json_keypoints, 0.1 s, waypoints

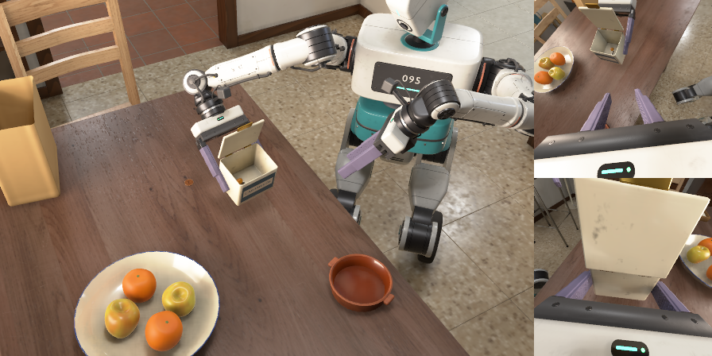R 539 -337 851, 47 62 -63, 80 -60 0, 110. L 529 -92 952, 3 -60 -80, -98 12 -13, 56. Camera 1477 5 1815, -69 -21 -70, -30 95 0
{"right": {"points": [483.3, -411.9, 926.5, 487.1, -298.3, 851.0, 591.1, -375.9, 851.1]}, "left": {"points": [524.7, -19.2, 1047.6, 491.5, -87.3, 947.2, 566.1, -96.2, 957.1]}}

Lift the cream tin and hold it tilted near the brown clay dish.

{"right": {"points": [505.4, -388.1, 928.5, 495.2, -278.5, 852.0, 601.5, -333.8, 852.3]}, "left": {"points": [532.9, -22.1, 1053.4, 505.4, -97.8, 957.2, 578.3, -97.9, 964.3]}}
